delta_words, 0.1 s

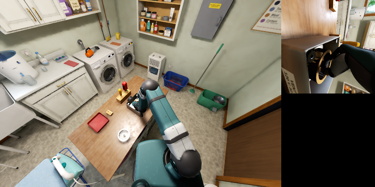R -29 881 573, 31 71 64, -93 9 36, 13, tips 16 28 124, 16 65 125, 7 45 62. Base. Camera 955, 0 78 63, 100 0 0

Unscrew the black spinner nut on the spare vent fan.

R up 1 tipnear 1 cw 1 close 13t500503499i500496499m500500500 B500500500
